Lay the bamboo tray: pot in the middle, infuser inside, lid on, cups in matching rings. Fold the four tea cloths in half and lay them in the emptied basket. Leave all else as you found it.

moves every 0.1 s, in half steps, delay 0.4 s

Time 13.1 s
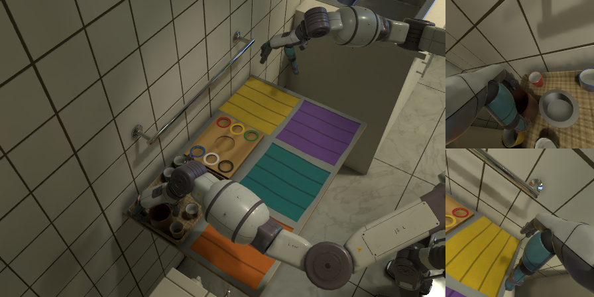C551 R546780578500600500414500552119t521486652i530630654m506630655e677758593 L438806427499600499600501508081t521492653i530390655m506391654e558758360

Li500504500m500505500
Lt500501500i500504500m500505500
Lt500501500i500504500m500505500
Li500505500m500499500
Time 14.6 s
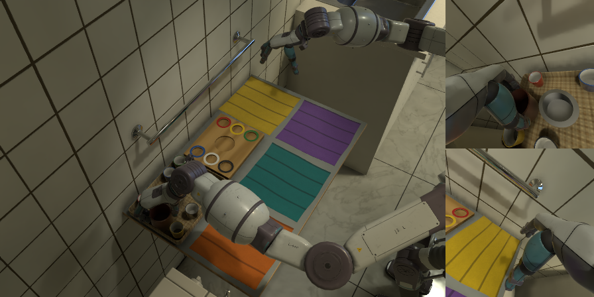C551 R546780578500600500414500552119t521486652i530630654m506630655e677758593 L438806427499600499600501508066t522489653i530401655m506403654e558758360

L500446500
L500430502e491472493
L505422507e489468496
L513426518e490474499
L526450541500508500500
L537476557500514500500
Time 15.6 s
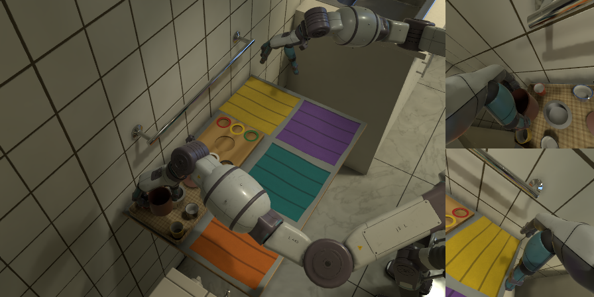C551 R547781578500600500414500552119t521486652i530630654m506630655e677758593 L441786431499600500600501505066t522489653i530401655m506403654e556751359

L545500568500514500500
L545500570502514498500
L547500570502514498500
L545502568500514500500
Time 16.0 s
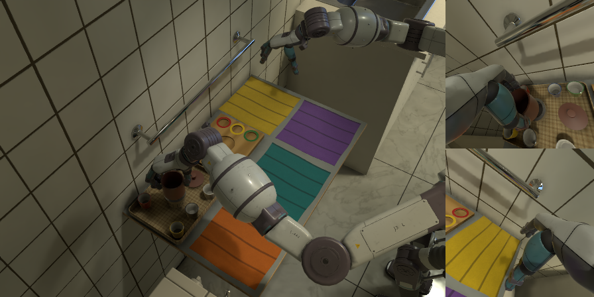C551 R546780578500600500414500552119t521486652i530630654m506630655e677758593 L450785446499600499600501494066t522489653i530401655m506403654e555754362

L545500568500516500500
L547500570500516498500e496506527
L547498570500514500500e494504529
L545500570502514500500e497508531
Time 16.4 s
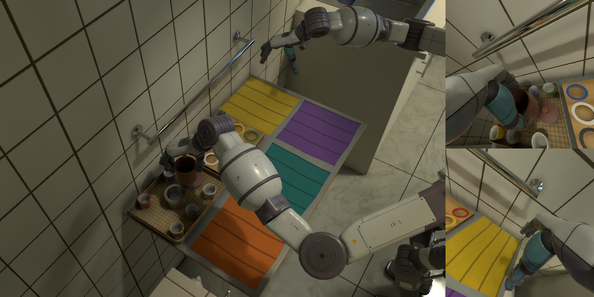C551 R546781578500600500414500552119t521486652i530630654m506630655e677758593 L460785461499600500599501484066t522489653i530401655m506403654e555756366

L545502568502514498500e497510533
L545500568500514498500e497508535
L547500568500514500500e497508537
L547500568500514500500e497508537
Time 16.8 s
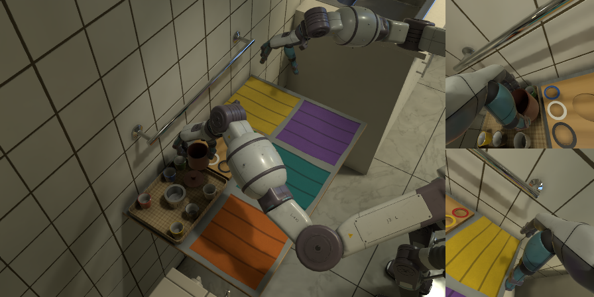C551 R546780578500600500414500552119t521486652i530630654m506630655e677758593 L469785474499600499597501474066t522489653i530401655m506403654e554758372

L544504566500518500500
L542508565502520500500
L535524556502512500500
L529540544
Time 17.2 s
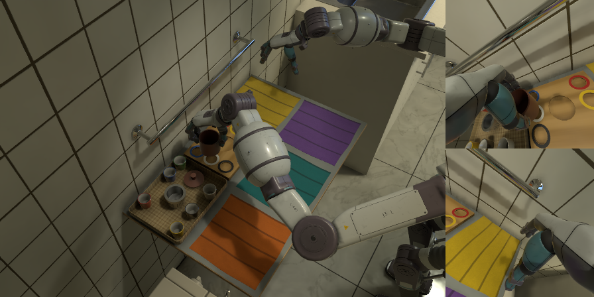C551 R546780578500600500414500552119t521486652i530630654m506630655e677758593 L479786491499600500593501463066t522489653i530401655m506403654e553760380

L518546526
L510542511
L502530502
L500518500
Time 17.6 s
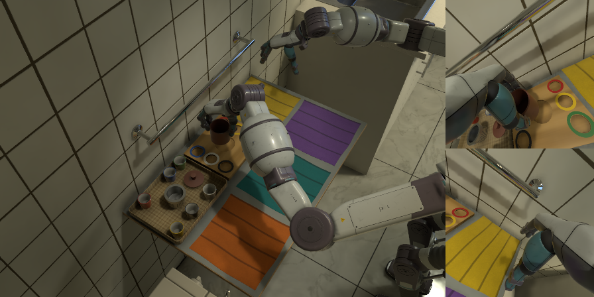C551 R546780578500600500414500552119t521486652i530630654m506630655e677758593 L488788505499600500588501452066t522489653i530401655m506403654e553762388

L500508500
hold
hold
hold
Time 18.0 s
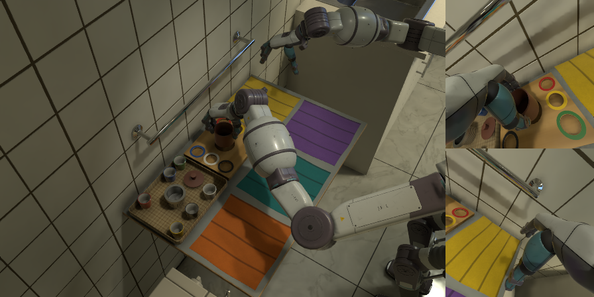C551 R546781578500600500414500552119t521486652i530630654m506630655e677758593 L490797508499600500588501452066t522489653i530401655m506403654e555767390

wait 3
L500498498
hold
hold
Lt499485499i499510499
hold
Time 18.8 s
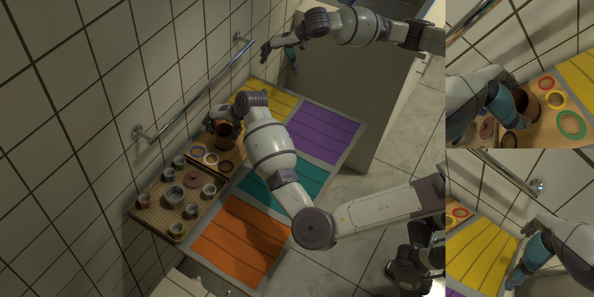C551 R546781578500600500414500552119t521486652i530630654m506630655e677758593 L490798508499600500588501452066t522489653i530401655m506403654e556767390

L500502500
L502504500
L502508500
L502508502e498496498
L502508502
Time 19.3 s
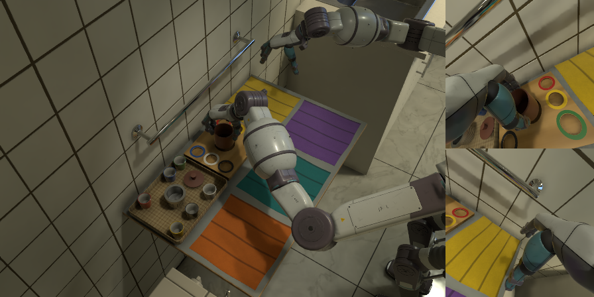C551 R546781578500600500414500552119t521486652i530630654m506630655e677758593 L490798508499600500588501452066t521489653i529401655m506403655e556767390

L500506500
L500508500
L500506500
L500504500
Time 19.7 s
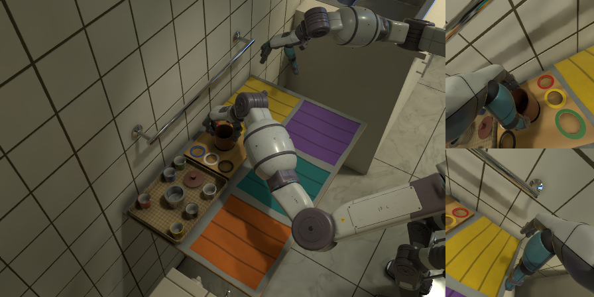C551 R546781578500600500414500552119t521486652i530630654m506630655e677758593 L491800508499600500588501453066t521489653i529401655m506403655e556767389

L500506500
L500506500t501485499m501506499
L500506500
L500504500
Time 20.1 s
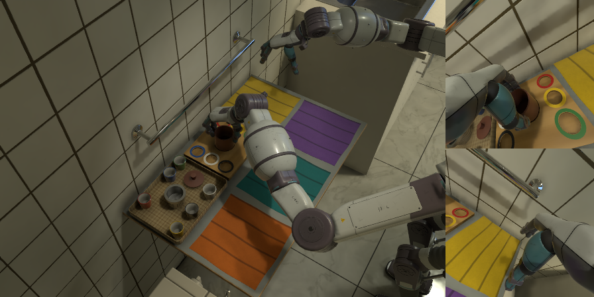C551 R546781578500600500414500552119t521486652i530630654m506630655e677758593 L491802508499600500588501452066t521489653i529401655m506403655e556768389

L500506498
L500508498
L500500500
hold
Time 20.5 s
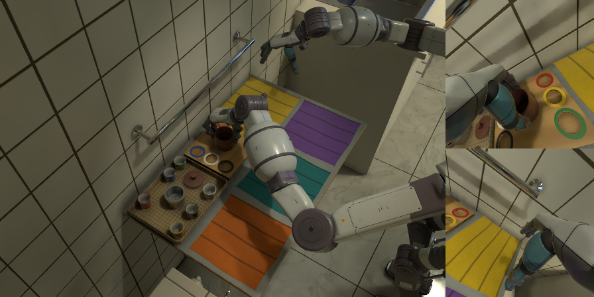C551 R546780578500600500414500552119t521486652i530630654m506630655e677758593 L491803509499600500588501452066t521489653i529401655m506403655e556768389

L500500500
hold
hold
hold
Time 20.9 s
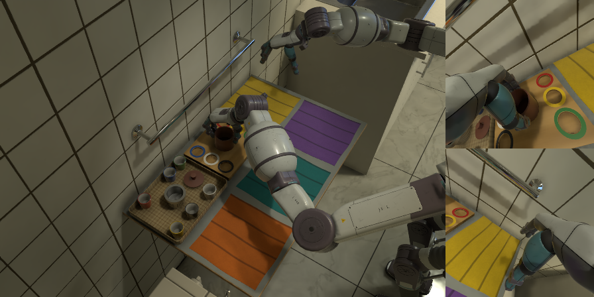C551 R547781578500600500414500552119t521486652i530630654m506630655e677758593 L491803509499600500588501452066t521489653i530401655m506403655e556768389

L500500498t501489500i500507499m500504499
Lt500497500i500502500m500501500
Lt500501500i500499500m500499500
hold
Lt500501500i500499500m500499500
Li500499500m500499500
Lt500503500i500497500m500496500
Lt500506500i500492500m500491500
Lt500508500i500489500m500488500
Lt500508500i500490500m500488500
Lt500504500i500494500
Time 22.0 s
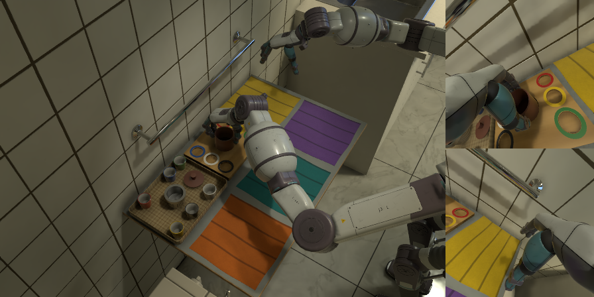C551 R546780578500600500414500552119t521486652i530630654m506630655e677758593 L491803508499600500588501452070t521491653i530399655m506401655e556768389

Lt501500500
Lt500498500
hold
Lt500499500
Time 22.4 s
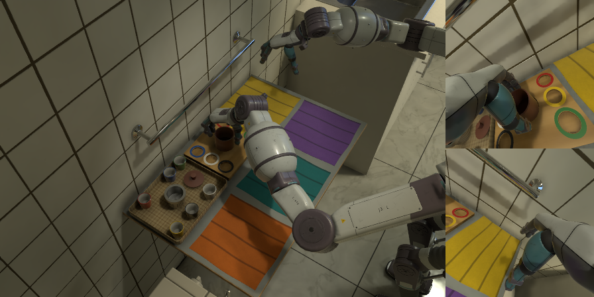C551 R546780578500600500414500552119t521486652i530630654m506630655e677758593 L491803508499600500588501452089t521498653i530389655m506389655e556768389

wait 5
L500500502
hold
hold
L500498500
L500486500t500502500i500498500m500498500
L498470498
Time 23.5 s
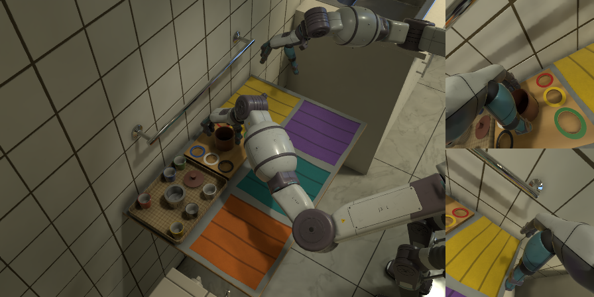C551 R546780578500600500414500552119t521486652i530630654m506630655e677758593 L491803508499600500588501452092t521498653i530386655m506386655e556768389

L495446497i500498500
L493434491
L482446472498492500500
L467466454498484500500
L457488440500480498500e495484468
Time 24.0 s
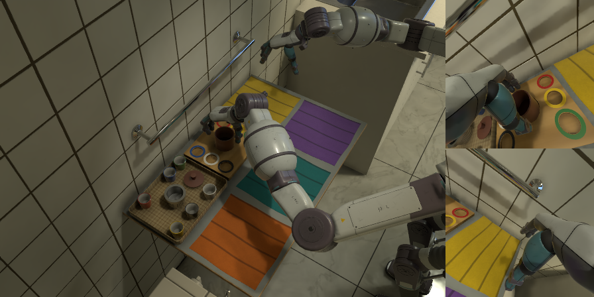C551 R546781578500600500414500552119t521486652i530630654m506630655e677758593 L491801508499600500588501452094t521499653i530385655m506385655e556767389

L449500431500480498500
L447502427500478500500
L449502429500478500500
L449502429500478500500
